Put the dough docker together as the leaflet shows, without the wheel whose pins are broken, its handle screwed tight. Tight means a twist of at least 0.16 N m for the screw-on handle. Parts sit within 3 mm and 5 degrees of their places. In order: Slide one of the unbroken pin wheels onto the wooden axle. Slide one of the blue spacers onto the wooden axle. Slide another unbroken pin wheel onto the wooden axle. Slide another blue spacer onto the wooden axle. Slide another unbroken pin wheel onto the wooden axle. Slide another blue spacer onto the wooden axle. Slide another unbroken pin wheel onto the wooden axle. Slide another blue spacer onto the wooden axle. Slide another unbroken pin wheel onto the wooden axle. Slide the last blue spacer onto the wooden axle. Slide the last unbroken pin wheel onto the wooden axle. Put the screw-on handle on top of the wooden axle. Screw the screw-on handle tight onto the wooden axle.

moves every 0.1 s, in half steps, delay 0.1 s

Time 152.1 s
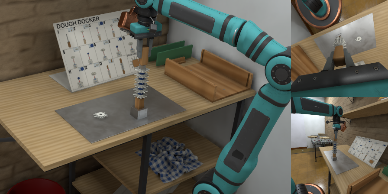C528 R514684669500600499408500461027

R500498500502634500500
R502498500502634500500
R502498500502634499500
R502498499502632499500
R500498498502616499500
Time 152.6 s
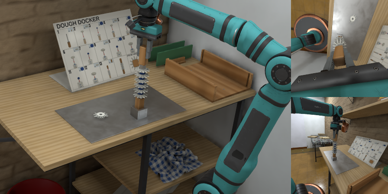C528 R514684669500600499419501559027

R502498499502594499500
R502498499502564499500
R502498500502538499521
R502498500502518499500
hold
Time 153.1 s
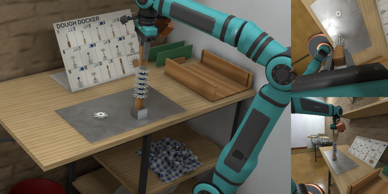C528 R514684669500600500465500594040

hold
R501498496500500500500
hold
hold
R502498499
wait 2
R502498499500470500500
R500498498500436500500
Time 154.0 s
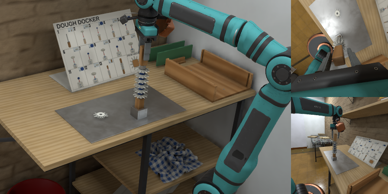C528 R514684669500600500466500594048

R500498498500400500500
R500498498500382500500
R502498499500370500500
R502498499500366502500
R502498499500364502500
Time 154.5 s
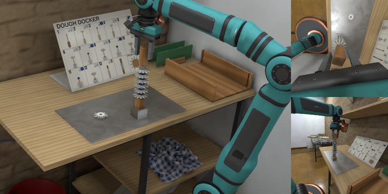C528 R514684669501600500413501549048

R502498499500366502500
R502498499500366500500
R500498498500366500500
R500498498500366500500
R500498498500366502500
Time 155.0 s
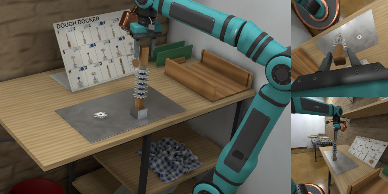C528 R514684669501600500414500450048

R502498499500366502500
R502498500500364502500
R502498500500364500500
R500498500500366500500
R500498498500366500500
